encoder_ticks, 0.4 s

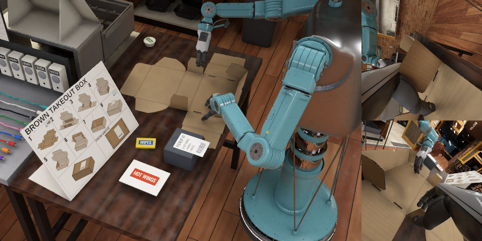R joints 62 10 -50 45 80 -79 -81, 543 -75 848, 0 0 -100, -18 98 0, 25, tips 15 27 124, 21 67 126, 4 67 125. L joints 6 40 -34 115 38 -41 -51, 408 156 801, 53 6 -85, -18 98 -4, 59, tips 15 -9 124, 21 -82 125, 4 -83 125. Torso joints 335. Base. Camera -118 1390 2078, 33 -63 -71, -88 -48 2
2750,2160,1483,2565,2960,1154,1129,25,15,27,124,21,67,126,4,67,125,2116,2507,1659,3360,2475,1585,1470,59,15,-9,124,21,-82,125,4,-83,125,335,0,0,2048

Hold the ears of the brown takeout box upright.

2770,2136,1485,2506,2963,1152,1095,17,15,31,124,21,60,125,4,63,125,2118,2511,1662,3369,2477,1579,1473,61,15,-9,125,21,-85,125,4,-85,125,335,0,0,2048
